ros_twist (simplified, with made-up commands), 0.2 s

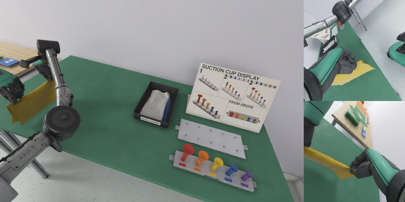R 681 -127 156, 14 -4 -99, 45 89 3, 0, tips 14 34 125, 22 47 125, 4 48 125, -12 47 121, -28 49 109. L 502 -66 160, 0 0 -100, 31 95 0, 0, tips 17 -53 120, 21 -67 124, 4 -44 124, -13 -54 122, -28 -56 109. Base. Camera 40 -578 619, 74 -10 -67, -3 -99 11

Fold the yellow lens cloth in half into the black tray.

right_twist: {linear: {x: -0.019, y: -0.045, z: 0.050}, angular: {x: 0.00, y: 0.00, z: 0.00}}
right_gripper: {position: 0.000}
right_thumb: {thumb_x: 0.000, thumb_y: 0.000, thumb_z: 0.000}
right_index: {index_x: 0.000, index_y: 0.000, index_z: 0.000}
right_middle: {middle_x: 0.000, middle_y: 0.000, middle_z: 0.000}
right_ring: {ring_x: 0.000, ring_y: 0.000, ring_z: 0.000}
right_little: {little_x: 0.000, little_y: 0.000, little_z: 0.000}
left_twist: {linear: {x: -0.025, y: -0.047, z: 0.054}, angular: {x: 0.00, y: 0.00, z: 0.00}}
left_gripper: {position: 0.000}
left_thumb: {thumb_x: 0.000, thumb_y: 0.000, thumb_z: 0.000}
left_index: {index_x: 0.000, index_y: 0.000, index_z: 0.000}
left_middle: {middle_x: 0.000, middle_y: 0.000, middle_z: 0.000}
left_ring: {ring_x: 0.000, ring_y: 0.000, ring_z: 0.000}
left_little: {little_x: 0.000, little_y: 0.000, little_z: 0.000}
cmd_vel: {linear: {x: 0.000, y: 0.000}, angular: {z: 0.00}}
